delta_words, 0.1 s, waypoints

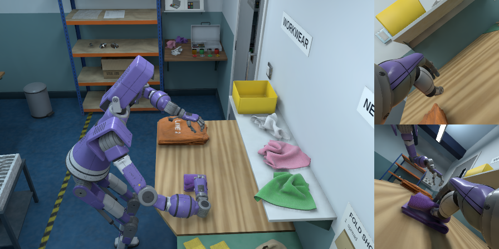R 64 1310 1350, -4 60 80, -3 -80 60, 17, tips 16 31 124, 21 63 126, 5 62 126, -13 67 123. L 77 1184 1693, 41 91 -8, -89 42 18, 31, tips 15 -24 124, 21 -70 125, 4 -69 125, -13 -70 122. Base. Camera 2141, 0 56 83, 100 -1 0

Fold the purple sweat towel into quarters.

R up 2 near 1 tipaway 0 open 22t499489500i500510499m499510499r501505498 L down 1 tipaway 0 open 1t500501500i500500500m500500500r500501500 B499500500
